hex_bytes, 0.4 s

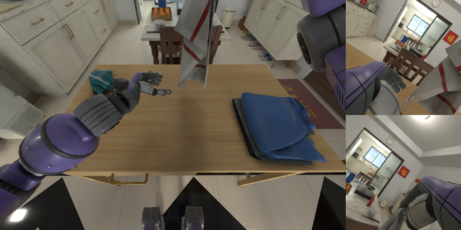R 88 -47 438, 18 76 62, 22 -65 73, 0, tips 14 51 120, 21 59 126, 4 50 122, -12 50 122. L -34 273 323, 83 39 40, 43 0 -90, 61, tips 15 -9 124, 21 -85 126, 4 -85 125, -12 -85 122. Base. Head 0 54. Camera 1214, 0 81 58, 100 0 0

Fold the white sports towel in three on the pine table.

7EF80F7FB81F65B9DFFFF80080080080080080080080080080080080075683A88D83C7D67E45BD800800800800800800800800800800800800800800800800800
